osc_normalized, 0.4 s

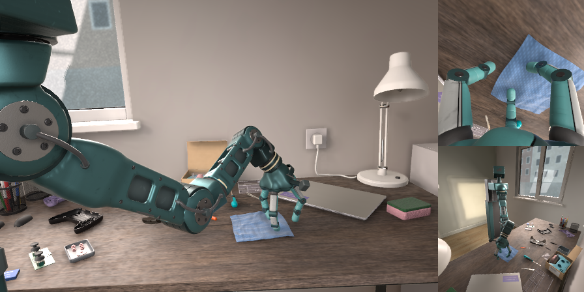R 560 -333 17, 1 -6 -100, -21 98 -6, 63, tips 0 -41 153, 34 20 152, -34 20 152. Camera -217 -275 397, 97 13 -21, 12 -99 -6

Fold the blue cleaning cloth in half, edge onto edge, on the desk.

[-0.001, 0.000, -0.008, 0.000, 0.000, 0.000, 0.29, 0.000, 0.000, 0.000, -0.046, -0.024, 0.002, 0.049, -0.029, 0.003]
